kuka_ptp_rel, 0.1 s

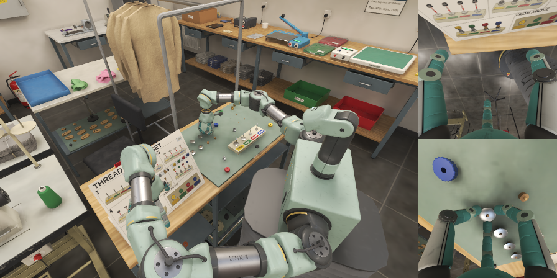R joints 91 49 -94 64 -121 105 65, 584 -432 828, 0 0 -100, -11 99 0, 27, tips 0 -21 146, 19 11 146, -18 10 146. L joints 114 37 -96 90 -113 122 -79, 516 213 1006, 0 0 -100, 0 -100 0, 142, tips 0 82 147, 71 -41 147, -71 -41 147. Torso joints 249. Base. Camera 181 517 1664, 29 -70 -66, -93 -36 -3

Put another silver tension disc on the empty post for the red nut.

R: PTP_REL {A1 0.13, A2 -0.11, A3 -0.05, A4 -0.16, A5 0.00, A6 0.13, A7 -0.11}
R: GRIP(11.7)
